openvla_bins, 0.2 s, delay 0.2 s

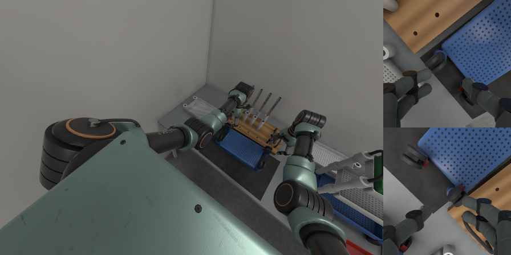R 454 107 686, 0 57 82, -18 -81 56, 42, tips 0 -30 146, 12 29 147, -12 29 147. L 242 -34 785, 0 57 82, 15 81 -56, 42, tips 0 30 145, 12 -29 147, -12 -29 147. Base. Head 37 55. Camera 767, -1 -57 -82

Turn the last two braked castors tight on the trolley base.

126 128 126 128 128 128 84 128 128 128 128 128 128 128 128 128 126 128 127 128 128 128 85 128 128 128 128 128 128 128 128 128 100 140 125 128 128
